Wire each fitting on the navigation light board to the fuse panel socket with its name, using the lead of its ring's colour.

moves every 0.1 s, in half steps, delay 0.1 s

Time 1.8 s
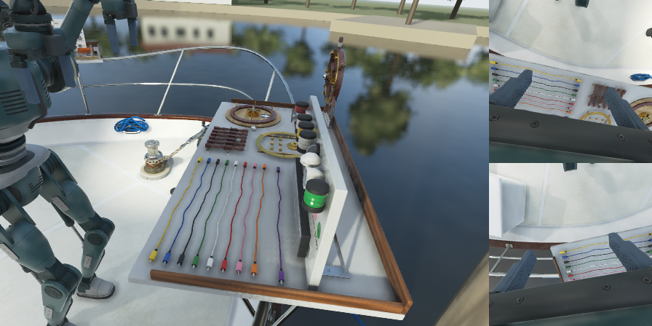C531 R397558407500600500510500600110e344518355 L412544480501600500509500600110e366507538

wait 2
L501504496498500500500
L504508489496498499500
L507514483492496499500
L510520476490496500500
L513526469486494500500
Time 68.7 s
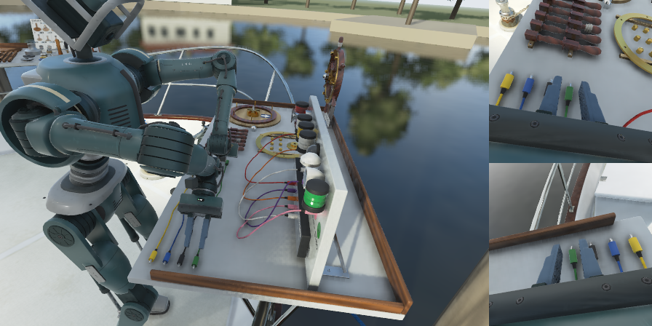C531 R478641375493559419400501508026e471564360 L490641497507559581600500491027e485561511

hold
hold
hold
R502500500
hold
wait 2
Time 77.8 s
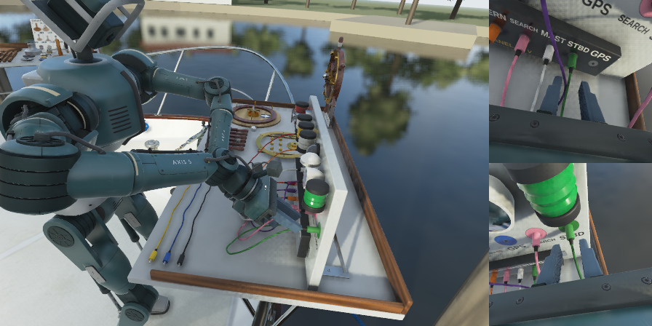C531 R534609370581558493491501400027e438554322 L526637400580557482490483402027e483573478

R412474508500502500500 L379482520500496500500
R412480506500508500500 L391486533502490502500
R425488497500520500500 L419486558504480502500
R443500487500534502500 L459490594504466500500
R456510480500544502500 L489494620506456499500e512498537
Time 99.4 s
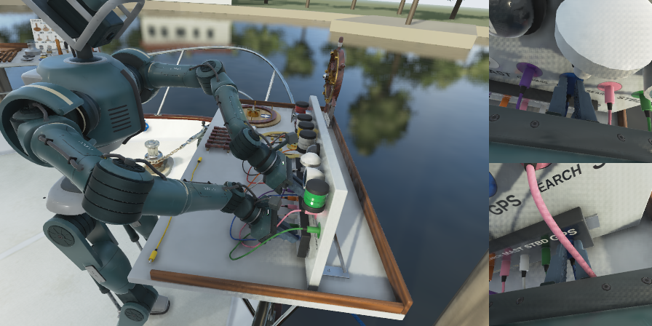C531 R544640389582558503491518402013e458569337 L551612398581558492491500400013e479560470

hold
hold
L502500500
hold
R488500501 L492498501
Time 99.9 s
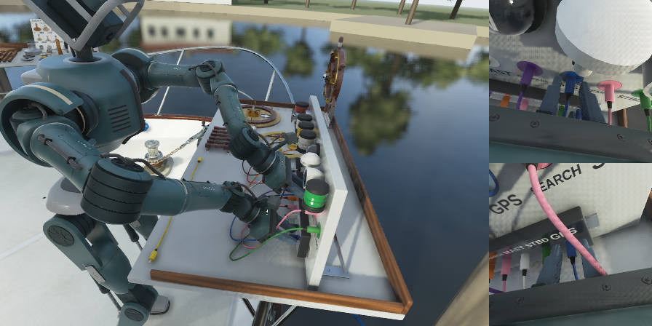C531 R543640389582558503491518402027e458569337 L550612398581558492491500400027e479560470

R468498503 L478494502
R438492506 L456484504e499468514
R405484511 L430476507e498454518
R381482513 L412474508e496452520
R375482514 L411472511e496456518
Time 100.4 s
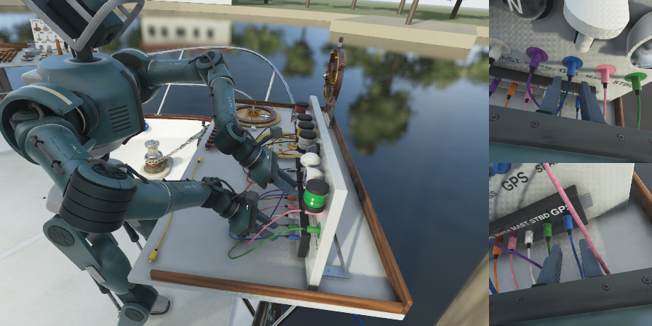C531 R524637391582558503491518402027e451569329 L537608399581558492491500400027e479552474

R380484509500502500500e459520466 L413474516500498500500e493458515
R392484504498508500500 L416476528500492500500
R413488490498518500500 L427488553500482502500
R443492475496532500500 L448500589500468502500
R464496463494542503500 L463510614500458502500
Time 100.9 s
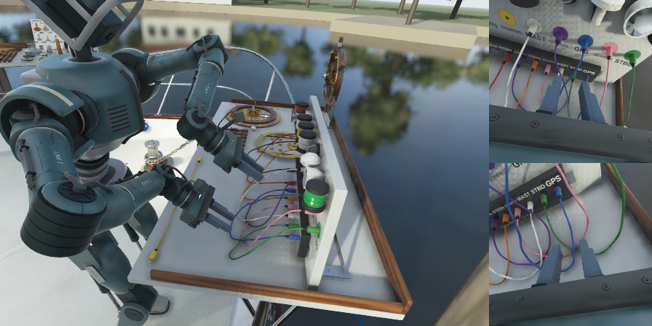C531 R499634389581558492478517404027e446573325 L517604411581558502503499400027e478543479

R472496458494544503500 L465516622502454500500e505490532
R468496459494544503500 L463518620502452500500e505494530
R464498461494546503500e529512525 L459518618502452500500e507500531
R461500466496546502500e531510529 L455520617500452502500e501490528
R459498468496546502500e527514528 L453524615500452502500e490468517
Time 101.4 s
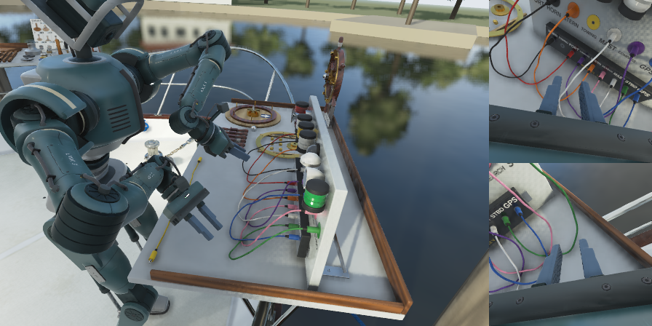C531 R490633379570558458442512420027e452576330 L506608442574558534543499410027e479541488

R453500472496546504500e538488539 L447524614502452502500e487468511
R448502477497546506500e554446557 L442524610502452502500e489474511
R446502481496546504500e557430569 L440528608500452502500e491484511
R442500483494548505500e547442566 L436532605500450500500e502498520
R437502490497548506500e536466557 L431534597500450500500e510516525
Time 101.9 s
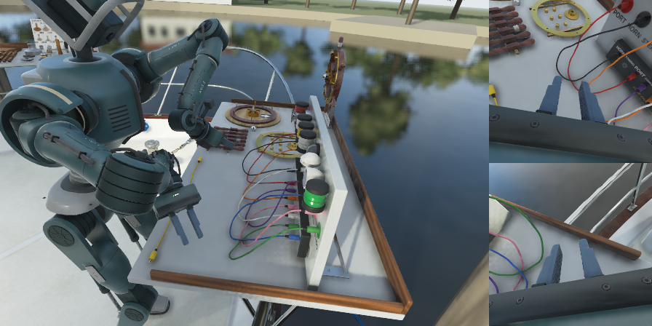C531 R476633373544558432413507450027e464566344 L491615471553559562576499435027e477535492

R433506496499548506500e526482546 L429538593502450502500
R432510504499548506500e522500538 L424544588500450502500
R433512510499548506500e520502538 L421548582500450502500
R431518519499548506500e520504544 L423558574500452502500
R436524522501544506500e519502546 L428572563500456502500
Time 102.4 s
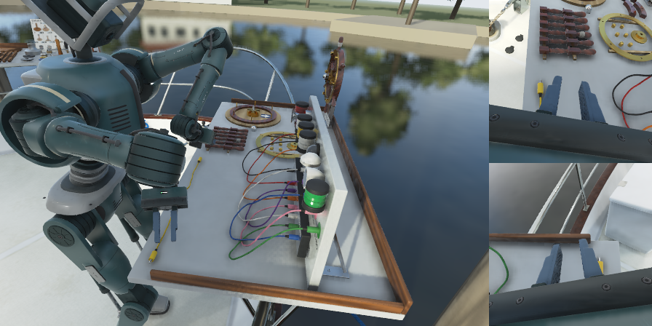C531 R458636374508559419400502491027e470565356 L471628493521559578597500474027e481544500

R450528521500534504500e514502539 L442574548500466500500e524574524
R471526513500520502500 L466562525500480500500
R486520505500510502500 L485542509500490500500
hold
L500502498500500500500
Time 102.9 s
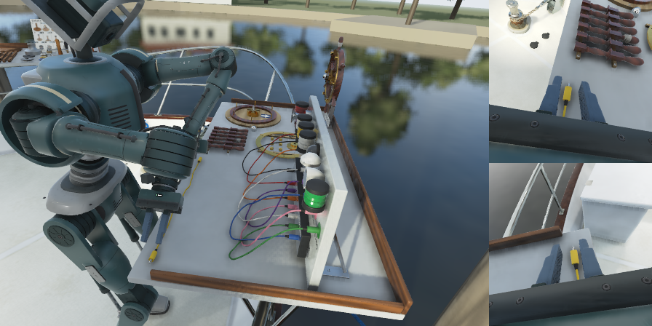C531 R451641377493558419400500509027e472567361 L463641500507559581600499492027e485557503

hold
L500500500
R502510500 L502510502
R502526498 L503526506
R502538496 L505538508500502500500
R502540496 L505540508
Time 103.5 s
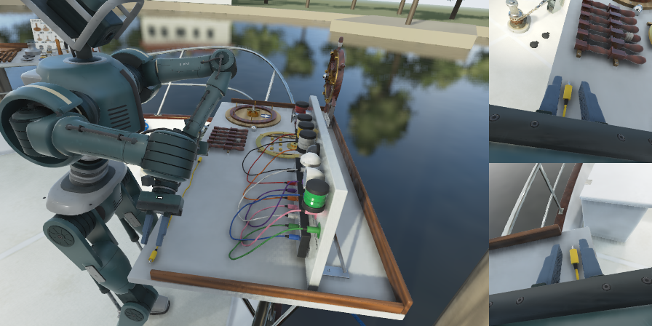C531 R451645377493559419400500509027e472570362 L463645500507559581600500491027e485561502

R502534498 L502534504
R502528500 L500528502
R500520500 L500520500
R500514500 L500514500
R500508500 L500508500
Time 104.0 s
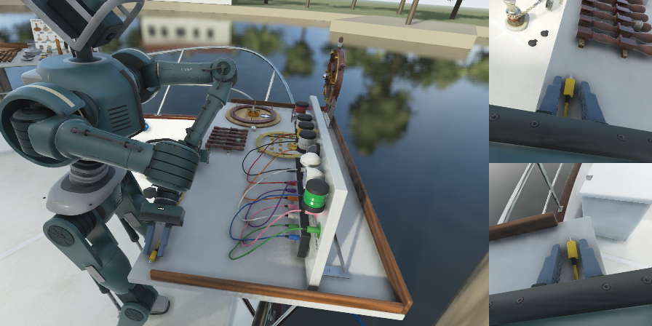C531 R451652376493559419400500509027e473575363 L463652501508559581600500491027e486566501

hold
R500504500
hold
hold
R500504500502500500473 L500504500498500502473
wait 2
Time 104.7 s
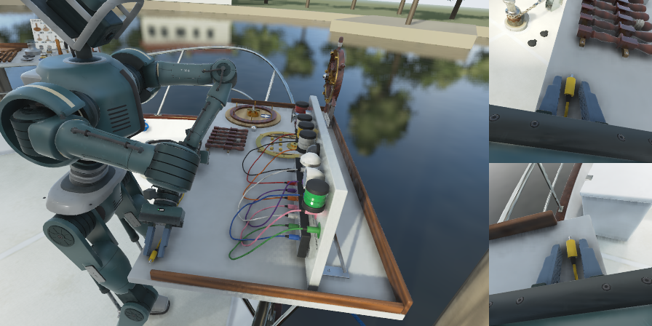C531 R451653376493558419400501509025e473575363 L464652501508558581600499490024e486566501

hold
hold
hold
R498492498 L498494500500500502500
R500470498500500502500 L498478500500500500500
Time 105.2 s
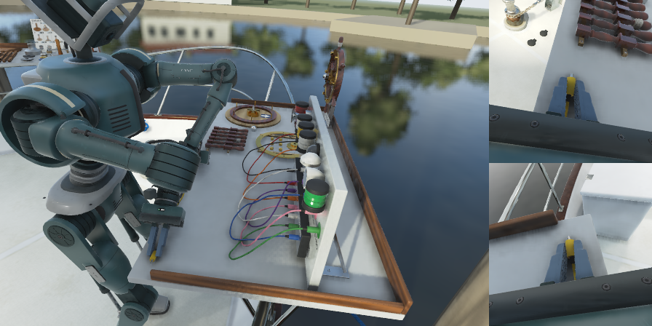C531 R452653376493558419400501509012e473575363 L464652501508559581600499490013e486566501

R513436505498494500500 L510460501500506498500
R533410513500482500500e500406520 L524454504500516498500
R556402521500472500500e497382532 L542456502500528498500
R575408531500462500500e488382547 L556464499500538498500
R586422540500456500500e484406546 L566470492500546498500
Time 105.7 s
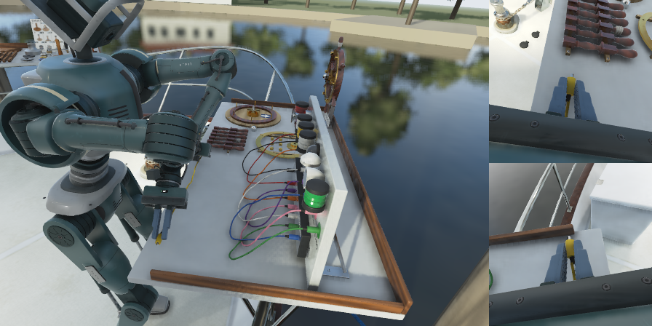C531 R460633380505559419400500494012e471551368 L470642501521559578597498476013e484554503

R591436548500452500500 L567478486500548498500
R594446555500450498500 L566482478500550496500
R592452563500450498500 L563484470498550496500
R591456572500450500500 L561486464498550498500e493482515
R588462576500450500500 L556490460498550498500e496492524
